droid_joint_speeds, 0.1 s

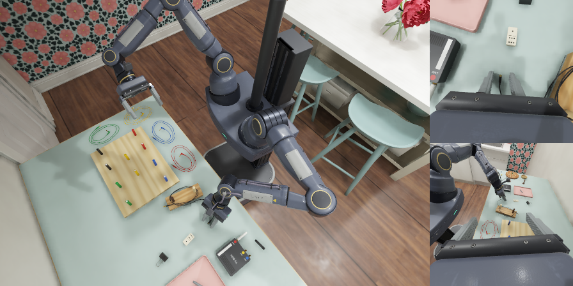R joints 7 28 11 90 36 75 58, 463 -59 322, -15 86 -49, 94 28 21, 110. L joints 83 71 71 126 -133 66 -105, 432 369 15, 50 19 -85, 36 -93 0, 35. Torso joints 580. Camera 507 564 1043, -24 -44 -87, -88 48 0

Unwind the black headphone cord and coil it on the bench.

[0.00, 0.00, 0.00, 0.00, 0.00, 0.00, 0.00, 0.00, -0.01, 0.00, 0.00, 0.01, 0.02, 0.01, 0.01, 1.00, 0.001]
